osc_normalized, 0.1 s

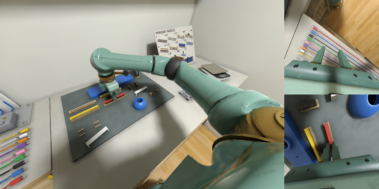R 589 -141 35, 0 -1 -100, -100 0 0, 7. L 459 354 159, 0 0 -100, -39 92 -1, 43. Base. Head -37 44. Camera 212 -49 404, 57 -43 -70, -60 -80 0

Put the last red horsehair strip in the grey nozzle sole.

[0.000, 0.000, 0.031, 0.000, 0.000, 0.000, 1.00, 0.000, 0.000, 0.000, 0.000, 0.000, 0.000, 0.22, 0.000, 0.000, 0.000, 0.000, 0.000]
